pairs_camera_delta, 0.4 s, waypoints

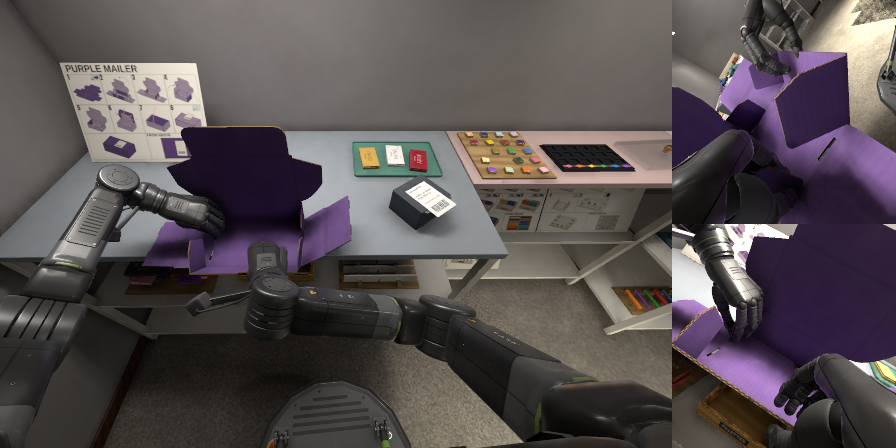R -175 106 573, -27 41 87, -15 -91 39, 18, tips 16 31 124, 21 65 125, 4 64 125, -12 63 122, -27 66 109. L -329 21 681, 20 43 88, -97 -4 23, 0, tips 16 -45 123, 20 -57 127, 4 -55 125, -12 -54 121, -29 -53 110. Base. Head -5 47. Camera 1340, 1 -63 -77

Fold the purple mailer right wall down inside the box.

R: position x=+0 y=+1 z=-2 rotation rx=-5.0 ry=+0.1 rz=-0.1 grip=-11 thumb thumb_x=+0 thumb_y=+5 thumb_z=+0 index index_x=+0 index_y=-7 index_z=+1 middle middle_x=+0 middle_y=-8 middle_z=+0 ring ring_x=+0 ring_y=-8 ring_z=+0 little little_x=+0 little_y=-9 little_z=+0 | L: position x=-1 y=+11 z=+10 rotation rx=-0.9 ry=-0.5 rz=+0.3 thumb thumb_x=+2 thumb_y=-20 thumb_z=-9 index index_x=+0 index_y=+18 index_z=-7 middle middle_x=+0 middle_y=+8 middle_z=-4 ring ring_x=+0 ring_y=+2 ring_z=-1 little little_x=+1 little_y=+2 little_z=-1 | base forward=+0 left=+0 turn_left=+0.0
